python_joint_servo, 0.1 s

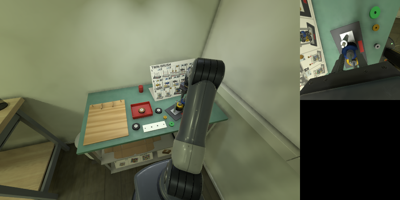R joints 32 49 67 0 64 39, 524 -288 936, 0 0 -100, -94 -33 0, 38. Torso joints 516. Base. Head -16 46. Camera 19 130 1543, 67 -19 -72, -28 -96 0
arm.servo_j([0.555, 0.857, 1.162, -0.003, 1.124, 0.677])
arm.gripper.move(0.038)
torso.move(0.516)
base.move(0.000, 0.000, 0.000)
head.move(-0.279, 0.802)

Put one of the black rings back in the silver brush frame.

arm.servo_j([0.555, 0.812, 1.135, -0.002, 1.197, 0.678])
head.move(-0.282, 0.801)
